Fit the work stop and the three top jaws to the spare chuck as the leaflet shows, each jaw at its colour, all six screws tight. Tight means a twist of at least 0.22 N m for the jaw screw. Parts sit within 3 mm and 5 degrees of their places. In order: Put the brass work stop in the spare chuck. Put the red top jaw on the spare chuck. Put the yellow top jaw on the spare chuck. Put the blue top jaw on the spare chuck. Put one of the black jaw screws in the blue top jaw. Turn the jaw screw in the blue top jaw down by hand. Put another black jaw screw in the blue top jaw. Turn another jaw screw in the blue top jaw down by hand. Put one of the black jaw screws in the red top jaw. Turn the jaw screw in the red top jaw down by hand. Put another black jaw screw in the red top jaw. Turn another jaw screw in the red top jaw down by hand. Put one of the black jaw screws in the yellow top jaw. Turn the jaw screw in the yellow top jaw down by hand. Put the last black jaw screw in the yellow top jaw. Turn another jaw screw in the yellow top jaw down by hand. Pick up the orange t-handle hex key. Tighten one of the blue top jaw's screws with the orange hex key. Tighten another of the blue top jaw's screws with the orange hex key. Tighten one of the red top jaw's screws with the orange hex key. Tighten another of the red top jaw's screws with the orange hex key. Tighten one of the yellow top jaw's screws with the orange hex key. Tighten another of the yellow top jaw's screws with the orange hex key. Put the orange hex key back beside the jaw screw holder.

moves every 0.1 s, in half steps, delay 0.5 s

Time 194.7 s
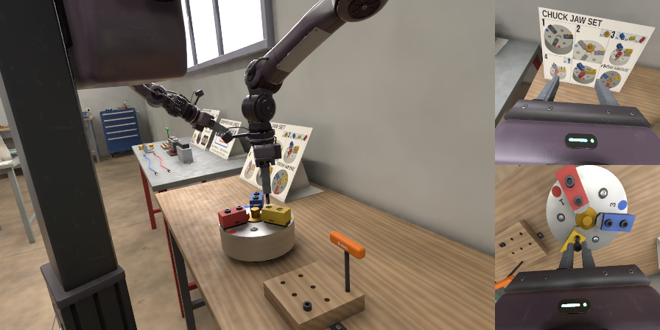C515 R504573442501600500497500600014e550467396 L470547561570557544553500415070e366456517

R501498496
hold
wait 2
R502510498500498502500
R501522496
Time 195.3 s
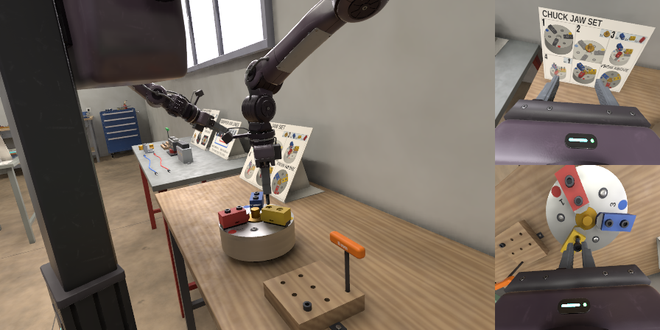C515 R504573442501600500497500600014e550467396 L470547561570557544553500415070e366456517

R499530496
R500532498
R499530496
R500526498
R500514498
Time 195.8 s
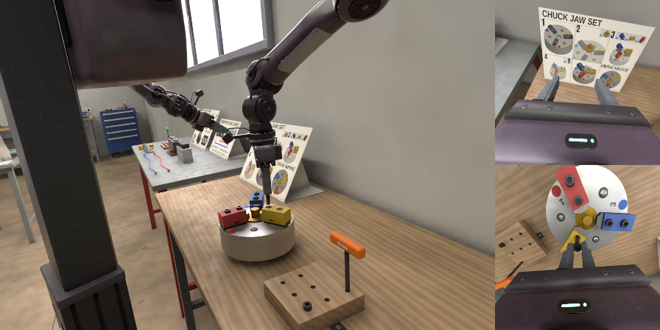C515 R505573442501600500497500600014e550467395 L470547561570557543553500415070e366456517

hold
hold
R500502498502548500500
R500502498500598500500
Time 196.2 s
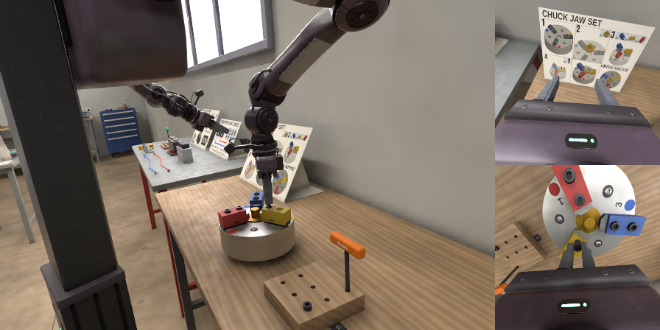C515 R505580441500600500497500600014e548471396 L470547561570557544553500415070e366456517

R500502498500616500500
R500502498502618500500
R500502498500618500500
R500502498500618500500
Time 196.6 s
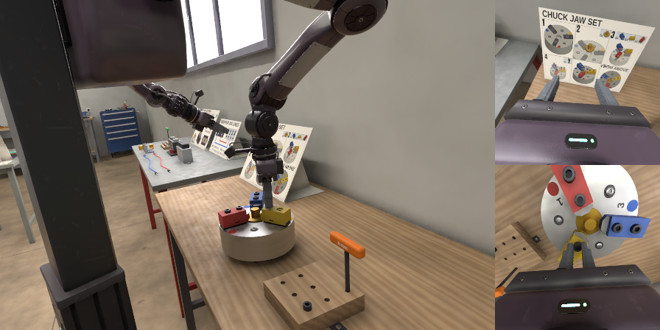C515 R505583441500600500497500600014e548472396 L470547561570557544553500415070e366456517

R500502498502618500500
R500502498502618500500
R500502498500618500500
R500502498500620500500e490524486
